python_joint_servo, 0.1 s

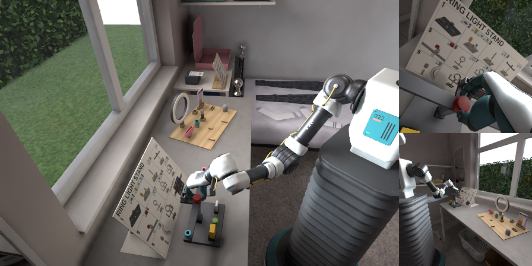R joints 33 8 78 -23 -89 52, 562 -376 180, 0 0 -100, 51 -86 0, 24, tips 14 28 124, 24 67 125, 7 68 125, -10 40 63, -21 39 57. Torso joints 451. Base. Camera 926 125 1002, -48 -61 -63, -76 64 -4
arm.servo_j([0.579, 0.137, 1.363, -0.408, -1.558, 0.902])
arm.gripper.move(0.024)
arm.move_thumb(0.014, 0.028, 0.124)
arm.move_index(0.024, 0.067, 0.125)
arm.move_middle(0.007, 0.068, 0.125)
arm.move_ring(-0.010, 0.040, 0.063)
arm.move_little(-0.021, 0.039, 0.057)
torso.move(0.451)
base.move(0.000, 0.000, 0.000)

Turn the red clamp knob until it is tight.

arm.servo_j([0.690, 0.090, 1.157, -0.563, -1.682, 1.254])
arm.gripper.move(0.010)
arm.move_thumb(0.019, 0.059, 0.112)
arm.move_index(0.021, 0.051, 0.119)
arm.move_middle(0.005, 0.049, 0.118)
arm.move_ring(-0.010, 0.040, 0.061)
arm.move_little(-0.021, 0.040, 0.055)
